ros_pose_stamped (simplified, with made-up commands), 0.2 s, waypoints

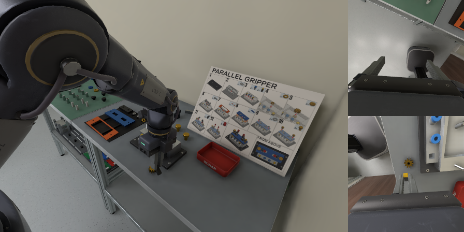R 441 -371 58, -9 3 -100, 94 -33 -10, 11. L 434 296 230, 0 0 -100, 0 -100 0, 110. Base. Camera 93 -574 494, 78 33 -53, 41 -91 4
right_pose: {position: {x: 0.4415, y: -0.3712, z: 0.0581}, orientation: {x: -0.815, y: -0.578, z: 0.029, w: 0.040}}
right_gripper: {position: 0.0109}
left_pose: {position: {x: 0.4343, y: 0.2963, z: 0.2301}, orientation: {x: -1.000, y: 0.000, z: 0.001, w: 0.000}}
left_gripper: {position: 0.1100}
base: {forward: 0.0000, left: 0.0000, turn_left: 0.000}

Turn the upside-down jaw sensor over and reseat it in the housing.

right_pose: {position: {x: 0.4527, y: -0.3613, z: 0.0661}, orientation: {x: -0.890, y: -0.441, z: -0.063, w: 0.097}}
right_gripper: {position: 0.0000}
left_pose: {position: {x: 0.4342, y: 0.2963, z: 0.2301}, orientation: {x: -1.000, y: 0.000, z: 0.002, w: 0.000}}
